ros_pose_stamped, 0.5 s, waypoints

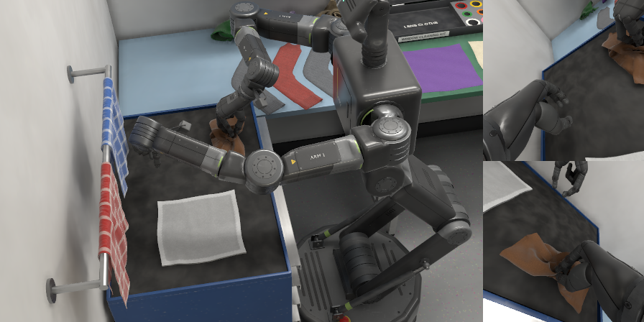R 397 -82 995, 0 0 -100, 100 -2 0, 0, tips 15 36 124, 24 48 125, 7 49 124, -10 41 58, -22 40 53. L 623 39 1041, 0 0 -100, -17 98 1, 25, tips 15 -27 124, 24 -66 126, 6 -67 125, -10 -41 66, -22 -39 60. Base. Camera 474 1300 2286, -5 -70 -72, -99 13 -6
right_pose: {position: {x: 0.3970, y: -0.0819, z: 0.9949}, orientation: {x: -0.715, y: -0.699, z: -0.002, w: 0.001}}
right_gripper: {position: 0.0000}
right_thumb: {thumb_x: 0.0153, thumb_y: 0.0361, thumb_z: 0.1235}
right_index: {index_x: 0.0239, index_y: 0.0475, index_z: 0.1247}
right_middle: {middle_x: 0.0070, middle_y: 0.0490, middle_z: 0.1239}
right_ring: {ring_x: -0.0097, ring_y: 0.0414, ring_z: 0.0582}
right_little: {little_x: -0.0219, little_y: 0.0402, little_z: 0.0525}
left_pose: {position: {x: 0.6226, y: 0.0393, z: 1.0414}, orientation: {x: 0.087, y: -0.996, z: -0.003, w: 0.002}}
left_gripper: {position: 0.0245}
left_thumb: {thumb_x: 0.0147, thumb_y: -0.0271, thumb_z: 0.1242}
left_index: {index_x: 0.0237, index_y: -0.0664, index_z: 0.1255}
left_middle: {middle_x: 0.0061, middle_y: -0.0668, middle_z: 0.1252}
left_ring: {ring_x: -0.0103, ring_y: -0.0406, ring_z: 0.0662}
left_little: {little_x: -0.0216, little_y: -0.0391, little_z: 0.0599}
base: {forward: 0.0000, left: 0.0000, turn_left: 0.000}

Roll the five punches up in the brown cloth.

right_gripper: {position: 0.0255}
right_thumb: {thumb_x: 0.0153, thumb_y: 0.0261, thumb_z: 0.1245}
right_index: {index_x: 0.0242, index_y: 0.0674, index_z: 0.1253}
right_middle: {middle_x: 0.0066, middle_y: 0.0668, middle_z: 0.1248}
right_ring: {ring_x: -0.0097, ring_y: 0.0404, ring_z: 0.0657}
right_little: {little_x: -0.0211, little_y: 0.0394, little_z: 0.0584}
left_pose: {position: {x: 0.6227, y: 0.0394, z: 1.0414}, orientation: {x: 0.087, y: -0.996, z: -0.003, w: 0.002}}
left_thumb: {thumb_x: 0.0154, thumb_y: -0.0269, thumb_z: 0.1242}
left_index: {index_x: 0.0238, index_y: -0.0663, index_z: 0.1256}
left_middle: {middle_x: 0.0063, middle_y: -0.0666, middle_z: 0.1253}
left_ring: {ring_x: -0.0103, ring_y: -0.0406, ring_z: 0.0658}
left_little: {little_x: -0.0213, little_y: -0.0391, little_z: 0.0600}
